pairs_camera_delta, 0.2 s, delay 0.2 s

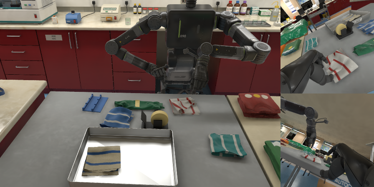R 154 -70 1449, 32 81 -50, -2 -52 -85, 37, tips 15 11 124, 15 82 126, 6 44 74, -10 40 66, -21 39 59. L 280 -22 1284, -26 83 49, 3 -50 86, 26, tips 15 -18 124, 15 -76 125, 6 -44 74, -10 -40 66, -21 -39 59. Base. Camera 1520, 0 -86 -51

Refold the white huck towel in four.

R: position x=+0 y=+0 z=+0 grip=+1 thumb thumb_x=+0 thumb_y=+0 thumb_z=+0 index index_x=+0 index_y=+0 index_z=+0 middle middle_x=+0 middle_y=+0 middle_z=-1 ring ring_x=+0 ring_y=+0 ring_z=+0 little little_x=+0 little_y=+0 little_z=-1 | L: position x=+6 y=+6 z=-6 rotation rx=+0.0 ry=-3.4 rz=-2.1 grip=-6 thumb thumb_x=+1 thumb_y=-3 thumb_z=+0 index index_x=+0 index_y=+3 index_z=+0 middle middle_x=+0 middle_y=-1 middle_z=+0 ring ring_x=+0 ring_y=+0 ring_z=-1 little little_x=+0 little_y=+0 little_z=+0 | base forward=+0 left=+0 turn_left=+0.0
